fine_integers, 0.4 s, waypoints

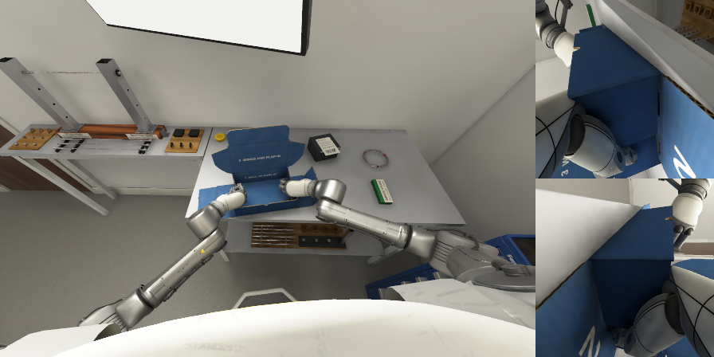R 591 -158 802, 76 1 -65, -2 100 -1, 3, tips 17 43 132, 24 62 134, 6 62 134, -11 62 131. L 583 76 828, 92 5 -39, -6 100 0, 0, tips 17 -43 134, 18 -55 135, 7 -48 68, -11 -47 60. Base. Head -6 53. Camera 123 -9 1489, 60 -7 -80, -11 -99 0
59092,-15840,80182,-329,22803,-7,304,1749,4301,13206,2386,6229,13415,585,6221,13378,-1120,6219,13086,58329,7618,82763,-561,19731,403,0,1735,-4306,13365,1810,-5532,13525,705,-4830,6793,-1115,-4694,6047,0,0,0,-1089,9234

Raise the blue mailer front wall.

59230,-16110,80967,-409,23118,-3,3376,1461,2692,13356,2494,8089,13460,586,7280,13519,-1121,7443,13086,58650,7913,81917,-495,18815,399,0,2229,-8069,11366,2610,-1829,11240,703,-4749,6837,-1113,-4633,6050,11,-8,0,-1094,9233
